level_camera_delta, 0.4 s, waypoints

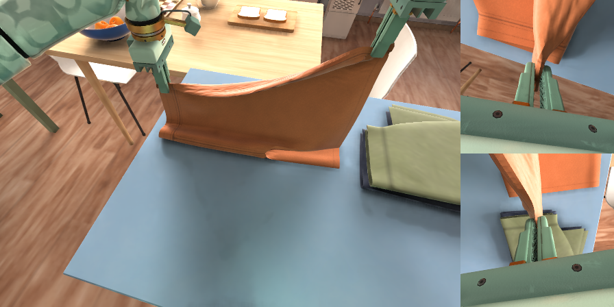R 265 213 378, 2 100 1, 14 -1 99, 3. L -155 334 430, 0 100 1, -13 1 -99, 9. Base. Head 0 55. Camera 474, 0 82 57, 100 0 0

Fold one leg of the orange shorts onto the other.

R500500500500500500497 L500500500500500500498
